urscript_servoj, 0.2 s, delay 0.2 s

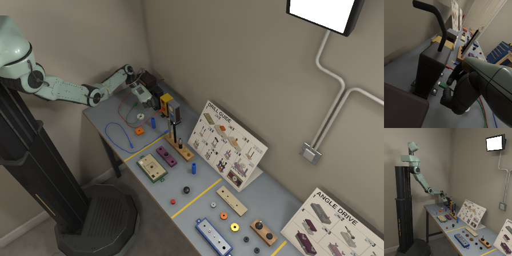R joints -71 32 48 -39 -94 126, 404 484 55, 17 9 -98, 64 -77 4, 2, tips 24 40 128, 25 68 131, 8 55 75, -14 53 66. Torso joints 825. Base. Camera 741 -776 1379, -4 63 -77, 100 6 0
servoj([-1.2324, 0.5606, 0.8404, -0.6729, -1.6352, 2.2048])
rq_move(251)
set_thumb([0.024, 0.040, 0.128])
set_index([0.025, 0.068, 0.131])
set_middle([0.008, 0.055, 0.075])
set_ring([-0.014, 0.053, 0.066])
set_torso([0.825])
set_base([0.000, 0.000, 0.0000])

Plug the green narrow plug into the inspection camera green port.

servoj([-1.2287, 0.5729, 0.8184, -0.6754, -1.6200, 2.2012])
rq_move(255)
set_thumb([0.025, 0.048, 0.124])
set_index([0.026, 0.060, 0.126])
set_middle([0.008, 0.054, 0.075])
set_base([0.000, 0.000, -0.0001])
